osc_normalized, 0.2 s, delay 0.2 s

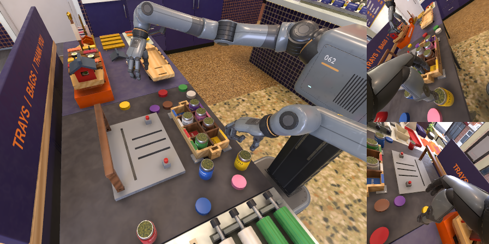R 654 -501 190, 0 1 -100, 72 70 1, 69, tips 17 4 124, 27 89 125, 6 89 124, -13 40 67. L 440 -37 120, 1 -1 -100, -36 93 -1, 68, tips 17 -4 124, 27 -89 125, 6 -89 125, -13 -40 67. Base. Camera 791 221 620, -30 -62 -73, -90 43 1

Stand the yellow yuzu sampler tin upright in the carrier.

[0.000, 0.000, 0.000, 0.000, 0.000, 0.000, -0.43, 0.000, 0.000, 0.000, 0.000, 0.000, 0.000, 0.000, 0.000, 0.000, 0.000, 0.000, 0.000, -0.006, 0.042, -0.039, 0.000, 0.000, 0.000, -0.43, 0.000, 0.000, 0.000, 0.000, 0.000, 0.000, 0.000, 0.000, 0.000, 0.000, 0.000, 0.000, 0.000, 0.000, 0.000]
